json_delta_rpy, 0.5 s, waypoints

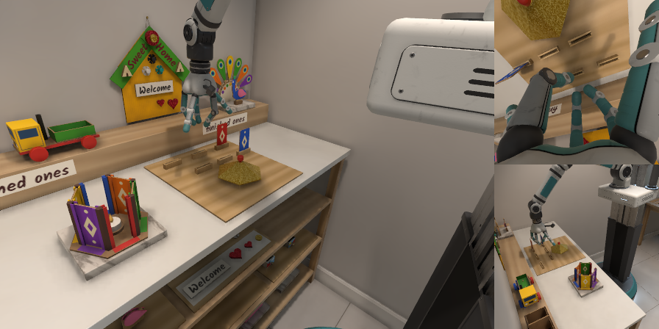R 667 -159 152, 1 1 -100, 100 3 1, 25, tips 0 -20 147, 113 -37 129, 12 16 147, -12 17 147, -113 -36 129. Base. Camera 138 480 435, 43 -78 -46, -86 -51 6

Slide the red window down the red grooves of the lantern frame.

{"arm": {"position": {"x": 11.9, "y": -139.9, "z": -24.9}, "rotation": {"roll": 0.1, "pitch": 0.4, "yaw": -13.4}, "thumb": {"thumb_x": 0.0, "thumb_y": -0.2, "thumb_z": -0.3}, "index": {"index_x": 0.4, "index_y": -0.6, "index_z": -0.4}, "middle": {"middle_x": 0.0, "middle_y": 0.1, "middle_z": 0.0}, "ring": {"ring_x": -0.6, "ring_y": 0.3, "ring_z": 0.2}, "little": {"little_x": 0.1, "little_y": -0.3, "little_z": -0.2}}}
